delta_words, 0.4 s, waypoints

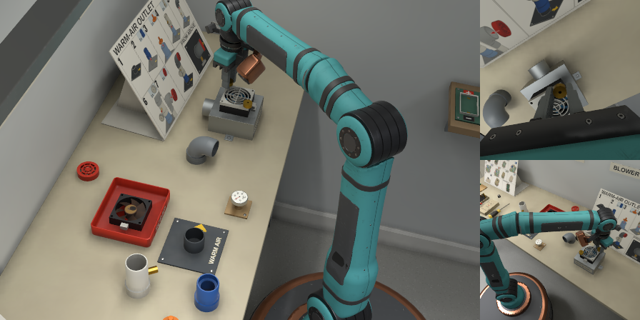R 65 1213 1502, 0 100 0, 53 0 85, 24. Camera 1326, 6 71 70, 100 -8 0

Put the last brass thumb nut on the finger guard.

R left 1 down 1 cw 12 close 24
